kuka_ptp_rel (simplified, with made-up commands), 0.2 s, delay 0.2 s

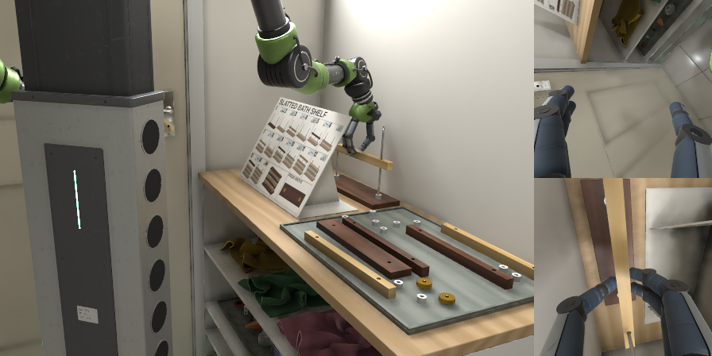R joints 19 21 70 -16 -65 -148, 587 -419 134, -12 11 -99, -66 73 16, 13, tips 0 -15 145, 12 15 146, -12 15 146. L joints -9 -48 111 0 -53 -1, 237 193 66, 75 -13 -64, -63 11 -77, 126, tips 0 75 145, 12 -74 147, -12 -74 147. Torso joints 790. Base. Camera -929 -583 475, 92 27 -28, 29 -96 2

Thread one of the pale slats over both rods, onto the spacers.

R: PTP_REL {A1 0.05, A2 1.44, A3 -6.09, A4 -1.08, A5 4.44, A6 1.78}
R: GRIP(0.0)
L: PTP_REL {A1 0.07, A2 -0.02, A3 0.00, A4 0.02, A5 0.03, A6 -0.08}
